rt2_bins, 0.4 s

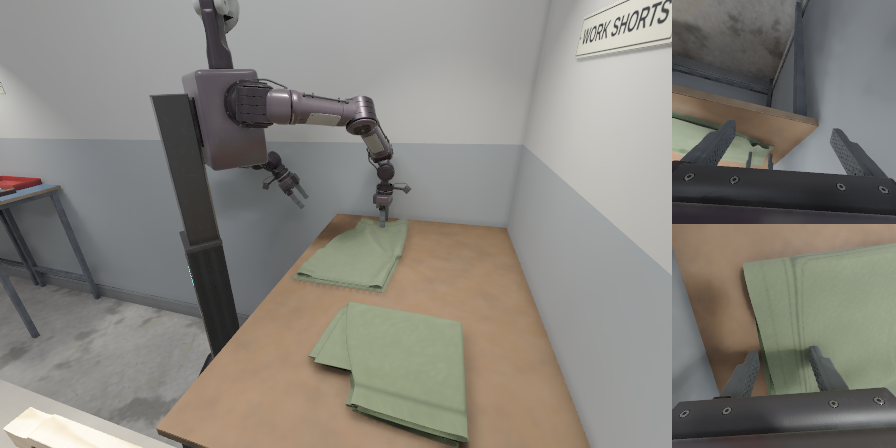R 565 -150 19, -5 -4 -100, -76 -64 6, 58. L 323 91 96, 47 -33 -82, 57 82 0, 110. Base. Camera -195 -1068 538, 46 79 -40, 85 -52 -4

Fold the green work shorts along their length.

0 128 128 125 128 128 128 121 128 128 128 128 128 128 0 128 128 128
